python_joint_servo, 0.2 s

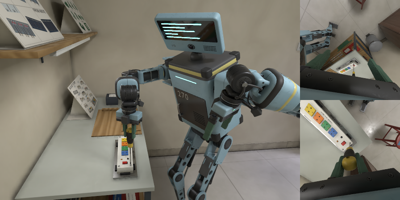R joints 107 -2 -84 66 -94 94 -148, 518 61 224, 0 0 -100, -58 81 0, 31. L joints 10 94 34 119 116 -99 -44, 341 401 363, 5 -25 -97, 98 18 0, 110. Torso joints 464. Base. Camera 881 819 715, -49 -79 -35, -85 52 2
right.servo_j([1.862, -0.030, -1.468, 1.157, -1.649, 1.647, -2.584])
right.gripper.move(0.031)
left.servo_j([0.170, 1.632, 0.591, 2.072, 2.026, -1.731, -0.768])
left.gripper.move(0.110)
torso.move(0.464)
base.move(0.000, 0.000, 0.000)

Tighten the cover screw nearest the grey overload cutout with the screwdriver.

right.servo_j([1.844, -0.030, -1.451, 1.159, -1.675, 1.655, -2.393])
right.gripper.move(0.022)
left.servo_j([0.172, 1.633, 0.593, 2.071, 2.028, -1.732, -0.768])
